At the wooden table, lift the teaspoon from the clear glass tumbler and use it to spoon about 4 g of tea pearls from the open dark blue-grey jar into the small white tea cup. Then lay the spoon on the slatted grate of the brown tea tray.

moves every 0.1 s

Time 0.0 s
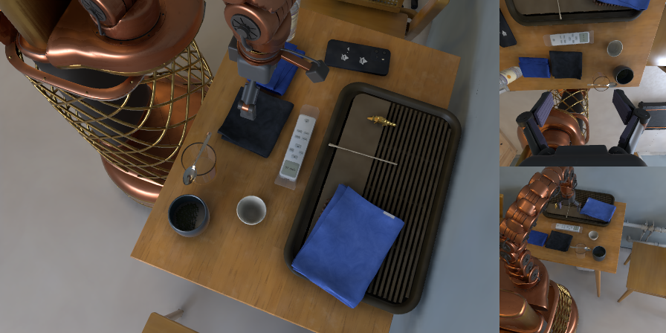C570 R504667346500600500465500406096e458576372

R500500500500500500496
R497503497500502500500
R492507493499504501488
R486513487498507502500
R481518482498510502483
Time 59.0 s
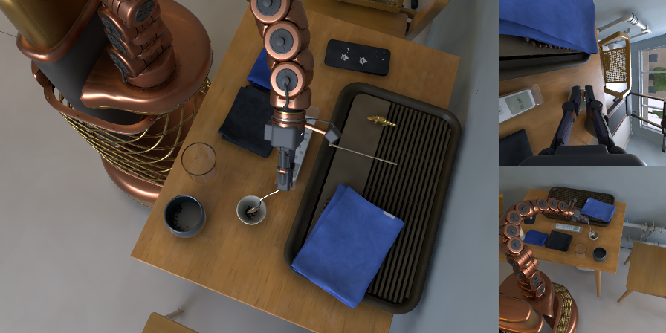C570 R518717320498565424460430441008e494647413

R497496499495506493500
R499498500498503497500
R500499500
R499496499503498502500
R498491498507494505500e489480485
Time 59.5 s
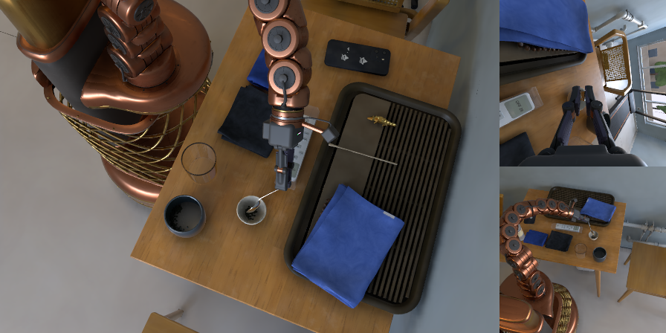C570 R517715319498565424457431442008e494648415

R496483497513491508500e481467473
R494479496518488511500e474460460
R488485495522485513500e470462450
R482495495523484514500e471472446
R478501495523484514500
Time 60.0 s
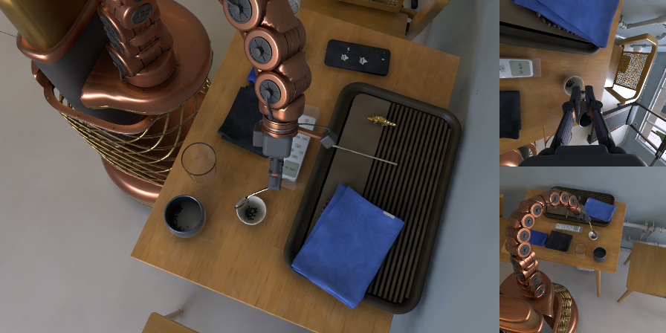C570 R513708318497585447485448416008e481630394

R476504496523484515500
R476505496524484515500
R476507497524484516500
R477508497522485514500
R479513499520487513500
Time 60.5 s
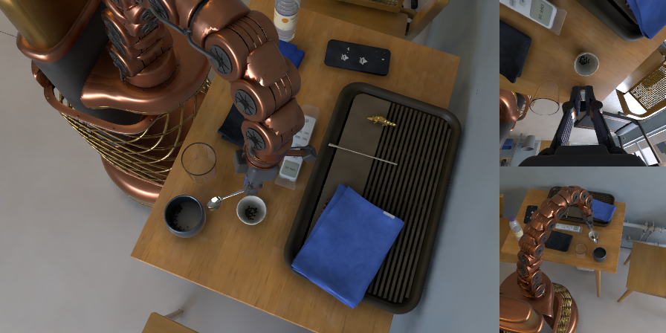C570 R499711316482597487523491403008e474629368

R483512500514491510500
R491509500508495506500
R495504500504497504500
R498502500502498502500
hold
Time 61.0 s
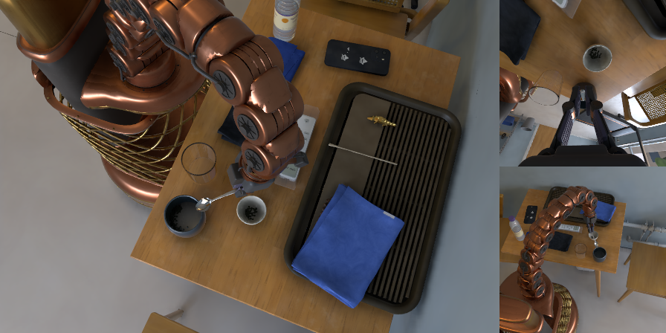C570 R495714316474597496531505405008e477633361

hold
hold
R496500501500497499500
R491501501501494498500
R486500502502490497500
R483500502502487496500
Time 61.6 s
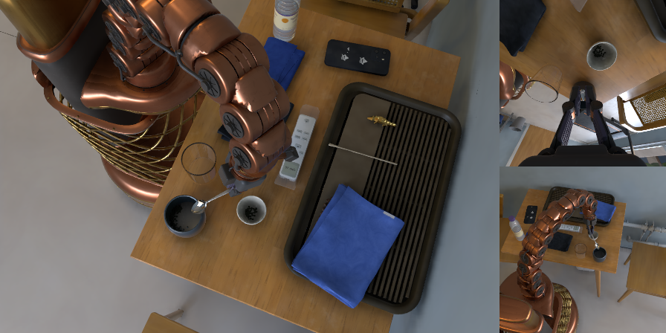C570 R491714316478597495542505409008e472631361

R479501504502485496500
R478502504503484496500
R479501503503484495500
R479504502504486494500
R483508497506491491500
